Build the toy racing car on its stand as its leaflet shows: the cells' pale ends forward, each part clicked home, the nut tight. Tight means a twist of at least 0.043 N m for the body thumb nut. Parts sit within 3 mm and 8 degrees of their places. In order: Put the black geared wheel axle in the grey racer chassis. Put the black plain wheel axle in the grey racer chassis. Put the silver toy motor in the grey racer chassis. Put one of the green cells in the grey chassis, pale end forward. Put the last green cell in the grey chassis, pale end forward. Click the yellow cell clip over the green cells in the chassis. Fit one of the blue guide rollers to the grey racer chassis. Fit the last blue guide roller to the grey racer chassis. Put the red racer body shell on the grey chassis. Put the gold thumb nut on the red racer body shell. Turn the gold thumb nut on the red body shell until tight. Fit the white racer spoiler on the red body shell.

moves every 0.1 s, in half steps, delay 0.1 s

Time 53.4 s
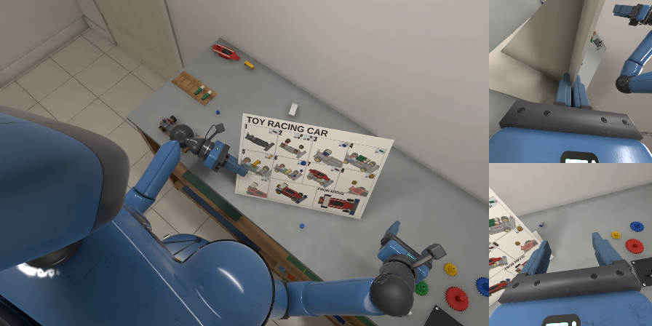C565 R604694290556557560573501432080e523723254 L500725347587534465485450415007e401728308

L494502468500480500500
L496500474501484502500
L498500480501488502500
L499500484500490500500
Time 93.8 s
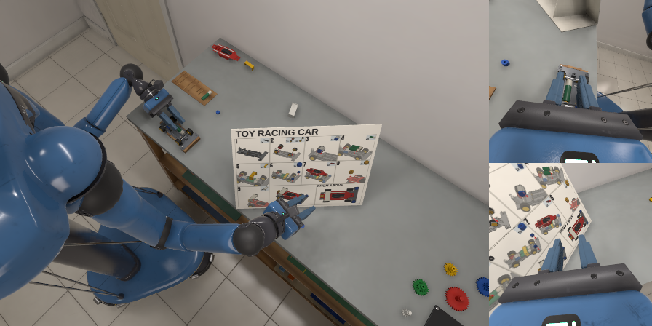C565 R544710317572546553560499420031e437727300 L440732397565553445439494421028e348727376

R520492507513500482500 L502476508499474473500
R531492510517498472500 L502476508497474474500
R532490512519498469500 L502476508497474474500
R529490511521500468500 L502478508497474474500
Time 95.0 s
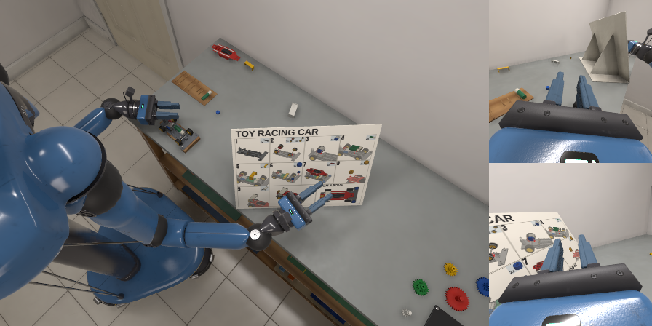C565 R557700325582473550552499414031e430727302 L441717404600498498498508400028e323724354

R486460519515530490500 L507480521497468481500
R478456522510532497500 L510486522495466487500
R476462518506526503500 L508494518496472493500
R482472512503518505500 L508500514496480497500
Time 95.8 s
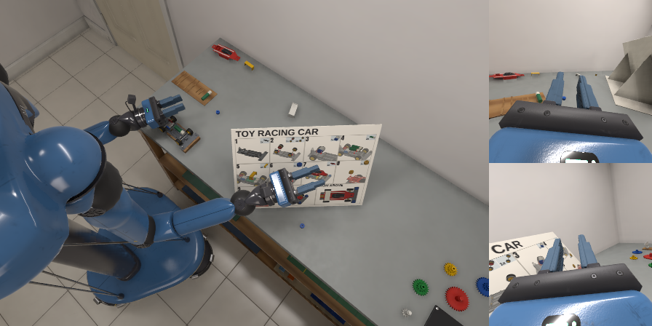C565 R552689331591465523526506404031e422728301 L445714411593487534535503406028e316723360

hold
L500500500500500500500
L500500500
hold
R502500499
hold
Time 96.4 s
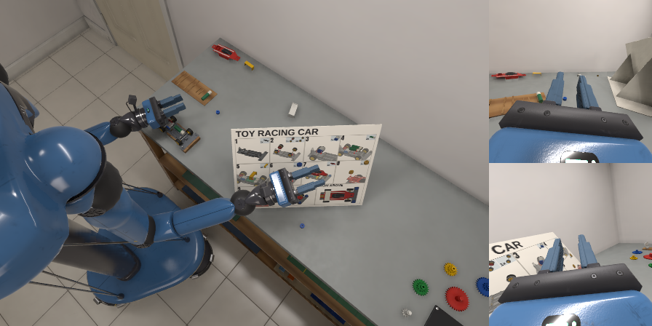C565 R552689331591465523526506404031e422728301 L445714411592487536536502407028e317723361

R502498499
hold
hold
hold
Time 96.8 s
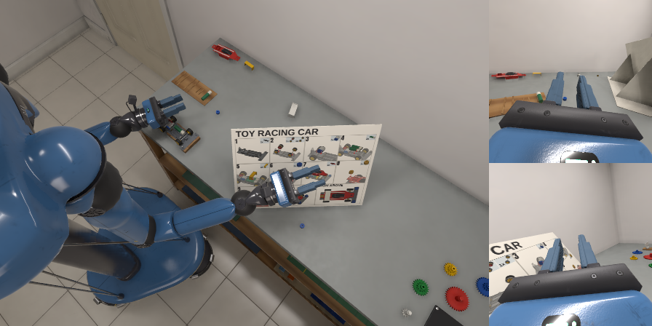C565 R552688331591465523526506404031e422728301 L445714411593487536536502407028e317723361

L500498504500494500500
L500498512498488501500
L499502519497482502500
L498506522494476506500
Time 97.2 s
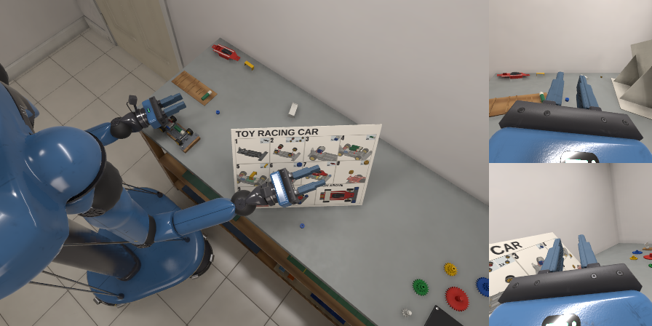C565 R552688331591465522526506404031e422728301 L445714412591487540540502409028e317723362

L497512524488474511500
L497520527483476514500
L502526529479478516500
L507526528477480520500
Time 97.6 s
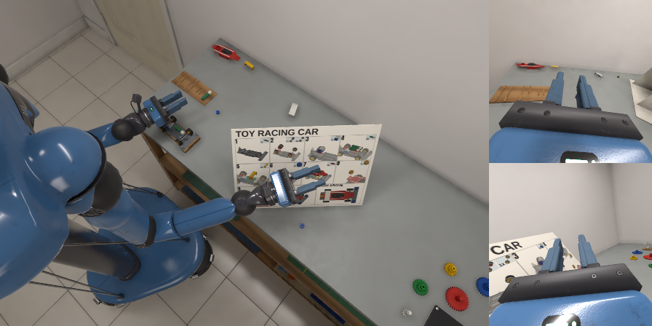C565 R552688331591465522526506404031e422728301 L445717419582499558558497418028e319724365

L514528529477482524500
L519530531478484526500
L525530537480486525500
L530532543478488526500
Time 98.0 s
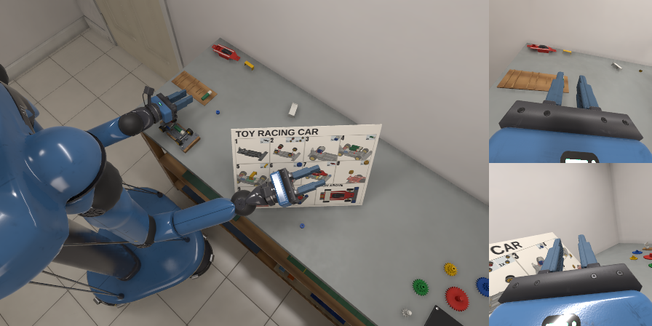C565 R552689331591465522526506404031e422728301 L448724425571524566569496427028e329726368

L535534547478488526500
L537532546478490526500
L531528540480492522500
L524522530485494518500
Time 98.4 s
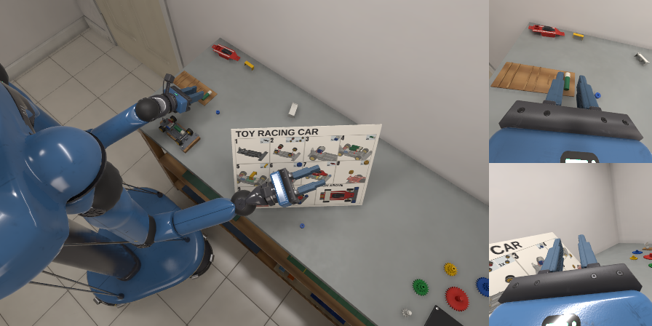C565 R552689331591465522526506404031e422728301 L456731435559547565575498434028e347728372

L515514519491496512500
L509506511495498507500
L503502505
L502500503498500501500
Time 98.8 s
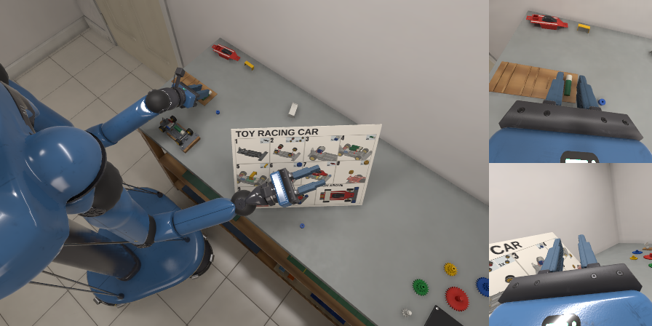C565 R552689331591465522526506404031e422728301 L459734439553556564576500436028e356726376

hold
hold
L499500498
hold
hold
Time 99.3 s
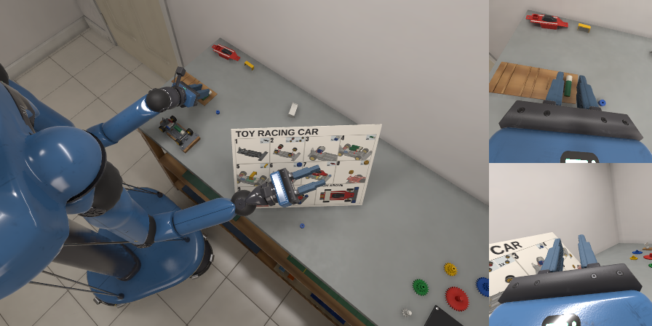C565 R552689331591465523526506404031e422728301 L459734439553556563576500436028e357726376

hold
L507514508
L513528516
L511526512
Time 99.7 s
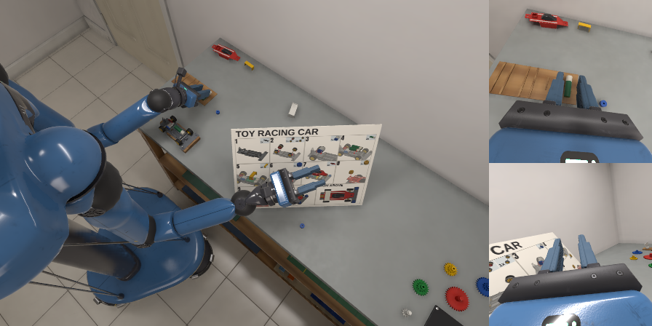C565 R552688331591465522526506404031e422728301 L460735440553556563576500435028e357726376

L504518503
L500512500
L498508501
L498504501
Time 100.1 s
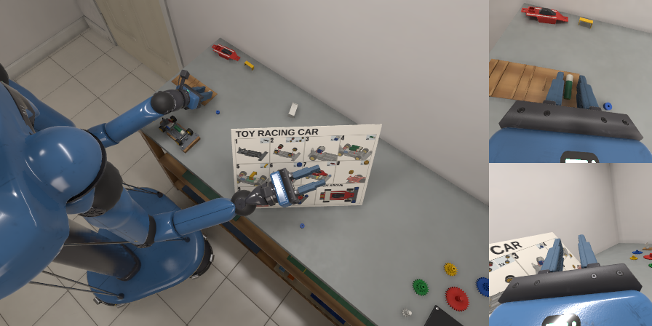C565 R552689331591465522526506404031e422728301 L461740441553556563576500436028e357726377

hold
L500502500
hold
hold
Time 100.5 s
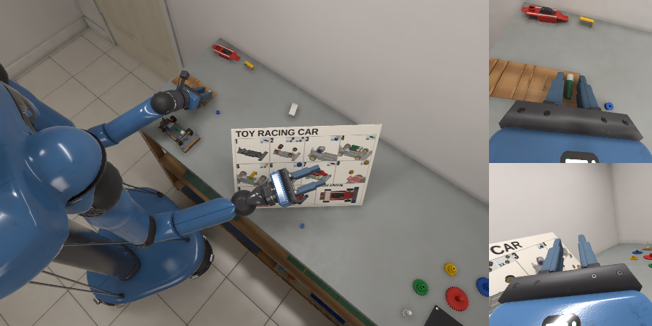C565 R552689331591465523526506404031e422728301 L461741442553556563576500436028e357726377

hold
L499498498500500500472
hold
L500500500
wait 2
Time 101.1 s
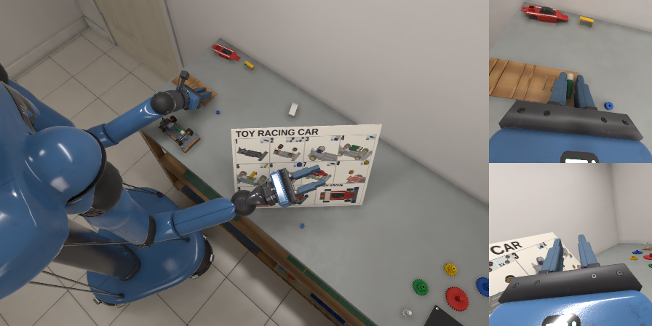C565 R552689331591465522526506404031e422728301 L461741441553556563576500436014e357726377

hold
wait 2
L500488500
L499476498501500497500
L498470497508500493500
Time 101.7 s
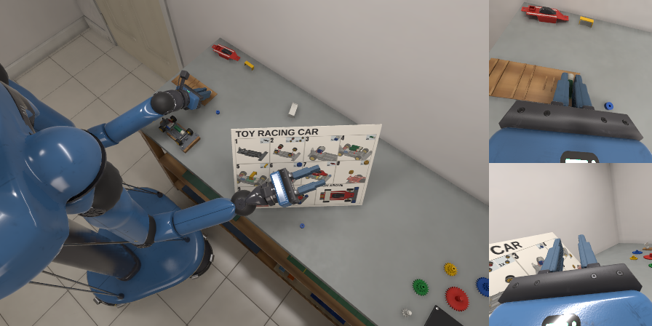C565 R552689331591465522526506404031e422728301 L461740442553556563576500436013e357726377

L496470493516502487500
L492464486521504479500
L490456478525506475500
L484454470528506476500
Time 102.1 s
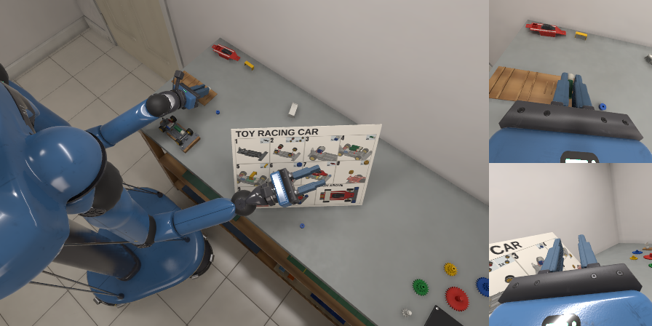C565 R552689331591465523526506404031e422728301 L460733440559545567575499434013e353727375

L478456464528508476500
L471456461527512474500
L466456459527514474500
L465458458526518477500
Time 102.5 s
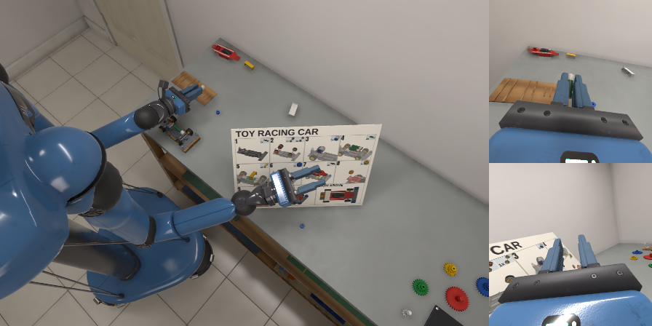C565 R552689331591465523526506404031e422728301 L456723432570518569571499429013e339728370

L467464457525522479500
L471472459520526482500
L473478460515530485500
L477484462513534486500
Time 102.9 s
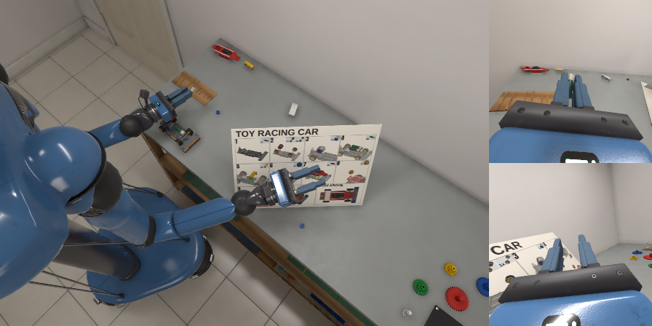C565 R552688331591465523526506404031e422728301 L448716423581495558559502419013e324726366

L476488465510536490500
L475492463510536492500
L475496463510536497500
L480504463510536506500
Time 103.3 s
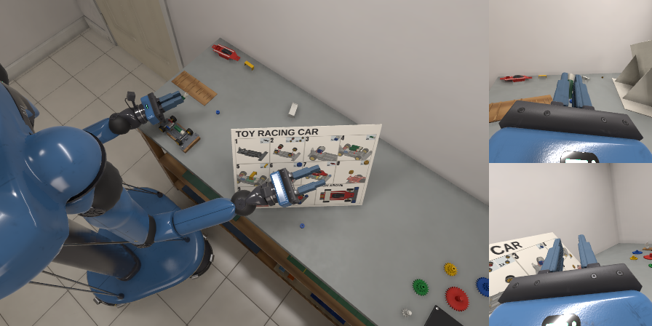C565 R552688331591465523526506404031e422728301 L443713415592484535536505407013e317723358

L484514463510534513500
L491520466510532517500
L495522471510530522500
L497522474511530524500
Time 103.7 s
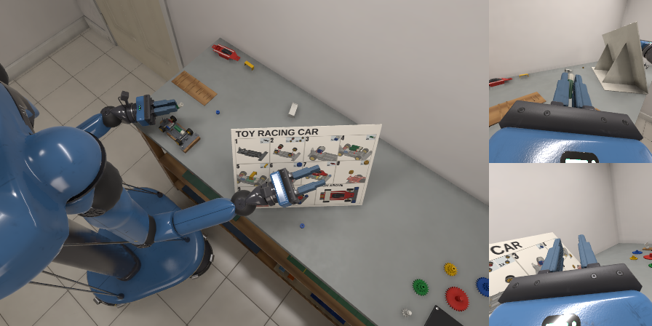C565 R552688331591465522526506404031e422728301 L439715408599489512513512402013e318722352

L497524474509528525500
L496524477510526526500
L496522480512526525500
L495522482512526525500
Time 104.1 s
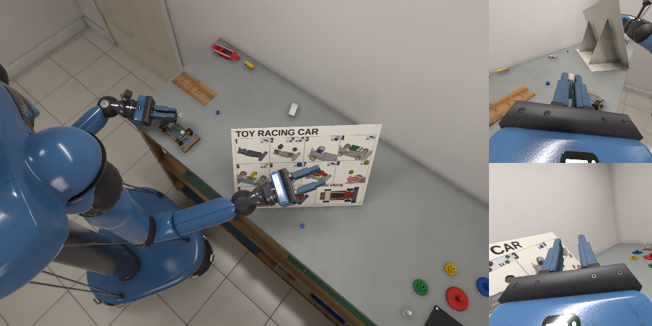C565 R552689331591465522526506404031e422728301 L438721401599510488487521403013e324724352

L495522482515526526500
L495522482516526525500
L497524483515526524500
L497522483515526524500
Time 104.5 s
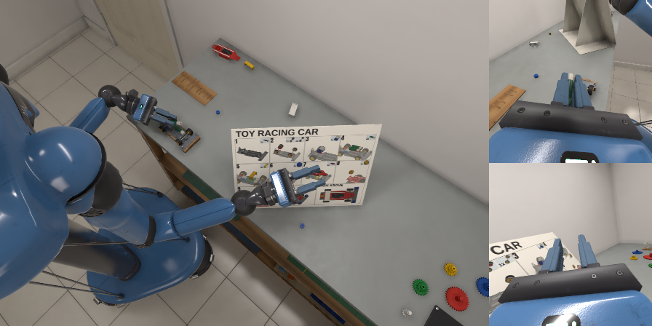C565 R552689331591465522526506404031e422728301 L437726397591530472464526411013e330726357

L497520483516526521500
L497516486514522517500
L497514490512516514500
L499510494509512509500
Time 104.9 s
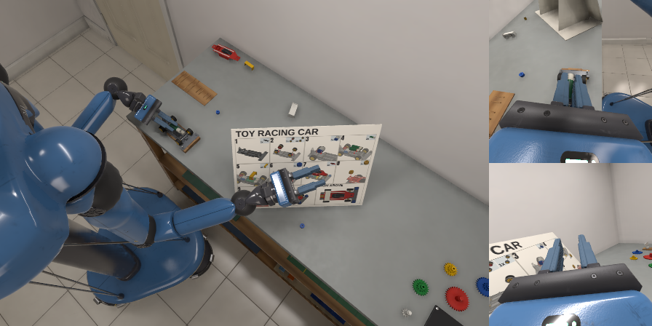C565 R552689331591465522526506404031e422728301 L436731394579548461444529422013e335727364

L500504496505508504500
L499500498502504503500
L499500498
hold
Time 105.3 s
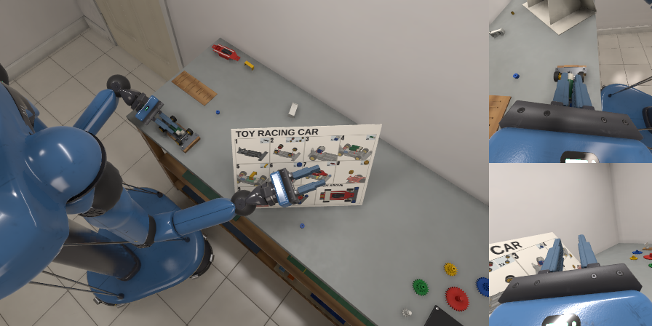C565 R552689331591465522526506404031e422728301 L436732393573553458438529428013e337727366

hold
hold
L500510500
L499520498
L497520499500498500500
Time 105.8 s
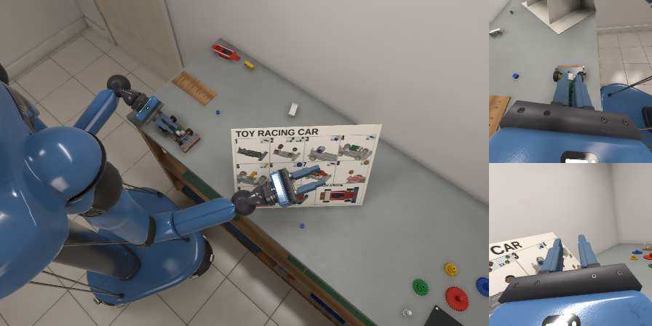C565 R552689331591465522526506404031e422728301 L436733393573554458437529428013e337727366

L498516501
L500512500
L500510500
L500514500500500500500
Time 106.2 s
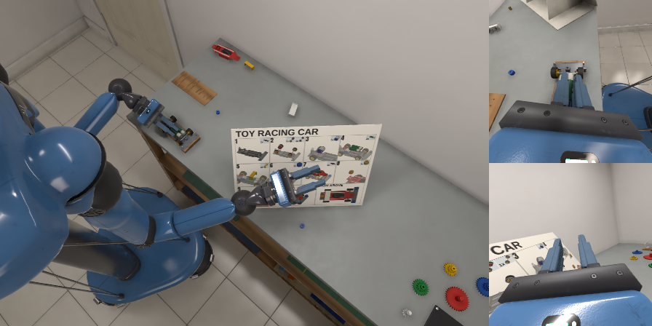C565 R552688331591465522526506404031e422728301 L436737393574553459438529427013e336727365

L500516500
L500514500
L500514500
hold
